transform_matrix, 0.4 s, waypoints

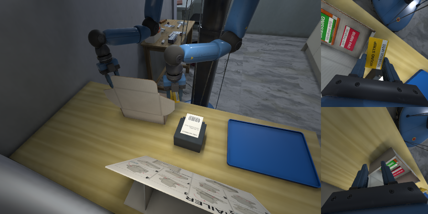R 539 -208 145, 9 22 -97, -97 23 -4, 36. L 428 94 118, 0 1 -100, -65 76 1, 44. Base. Camera 849 394 635, -48 -46 -75, -62 78 -7
right matrix: -0.215 -0.972 0.095 0.539 -0.948 0.231 0.220 -0.208 -0.236 -0.042 -0.971 0.145; gripper: 0.036
left matrix: -0.763 -0.647 -0.001 0.428 -0.647 0.763 0.009 0.094 -0.005 0.007 -1.000 0.118; gripper: 0.044
base: 0.000 0.000 0.000

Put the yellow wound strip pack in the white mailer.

right matrix: -0.215 -0.972 0.095 0.538 -0.947 0.231 0.221 -0.208 -0.237 -0.042 -0.971 0.145
left matrix: -0.917 -0.399 0.000 0.483 -0.399 0.917 0.006 0.008 -0.003 0.005 -1.000 0.085; gripper: 0.043
